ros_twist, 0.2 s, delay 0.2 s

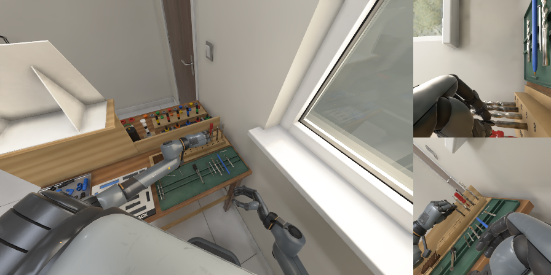R 364 -19 57, -9 98 -17, 99 6 -16, 30, tips 17 23 123, 26 70 125, 6 70 124, -15 70 121. L 605 207 102, 88 -4 -47, -18 89 -42, 0, tips 16 -38 123, 24 -57 124, 6 -45 63, -14 -43 56. Base. Head 20 48. Camera 124 27 666, 63 23 -74, 34 -94 0

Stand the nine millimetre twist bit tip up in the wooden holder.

right_twist: {linear: {x: 0.000, y: 0.000, z: 0.000}, angular: {x: 0.00, y: 0.00, z: 0.00}}
right_gripper: {position: 0.031}
right_thumb: {thumb_x: 0.000, thumb_y: 0.000, thumb_z: 0.000}
right_index: {index_x: 0.000, index_y: 0.000, index_z: 0.000}
right_middle: {middle_x: 0.000, middle_y: 0.000, middle_z: 0.000}
right_ring: {ring_x: 0.000, ring_y: 0.000, ring_z: 0.000}
left_twist: {linear: {x: -0.001, y: 0.002, z: -0.023}, angular: {x: -0.04, y: 0.00, z: 0.00}}
left_gripper: {position: 0.000}
left_thumb: {thumb_x: 0.000, thumb_y: 0.000, thumb_z: 0.000}
left_index: {index_x: 0.000, index_y: 0.000, index_z: 0.000}
left_middle: {middle_x: 0.000, middle_y: 0.000, middle_z: 0.000}
left_ring: {ring_x: 0.000, ring_y: 0.000, ring_z: 0.000}
cmd_vel: {linear: {x: 0.000, y: 0.000}, angular: {z: 0.00}}
head: {pan: 0.00, tilt: 0.00}
